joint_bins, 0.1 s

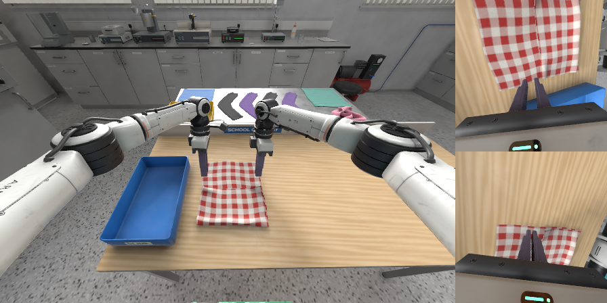R joints 79 14 -92 52 -86 92 -52, 525 -127 42, -26 0 -97, -97 0 26, 4. L joints 79 7 -91 43 95 -95 -53, 525 93 49, -30 0 -95, -95 0 30, 19. Torso joints 379. Base. Head 0 46. Camera 151 0 549, 70 0 -72, 0 -100 0

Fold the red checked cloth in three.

129 129 128 129 126 125 129 63 128 129 128 130 126 131 129 63 128 128 128 128 128 128
